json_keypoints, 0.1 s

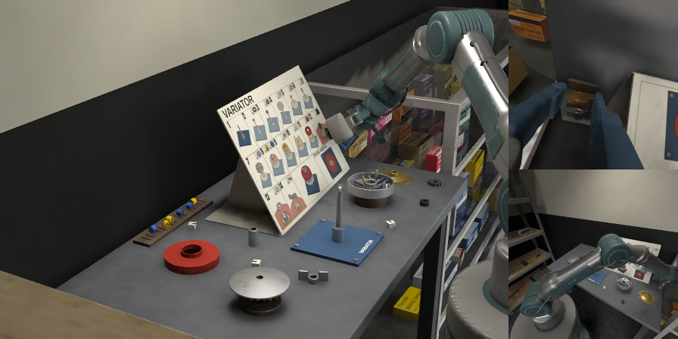R 743 -291 19, 54 21 -81, -29 96 5, 43. Base. Camera -420 1112 719, 67 -64 -38, -70 -72 -1
{"arm": {"points": [677.3, -316.2, 116.2, 751.6, -321.4, 17.0, 733.7, -261.4, 20.2]}, "base": [0.0, 0.0, 0.000]}

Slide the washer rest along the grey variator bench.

{"arm": {"points": [673.9, -317.6, 115.5, 747.3, -319.9, 16.4, 731.0, -265.4, 19.4]}, "base": [0.1, 0.1, 0.000]}
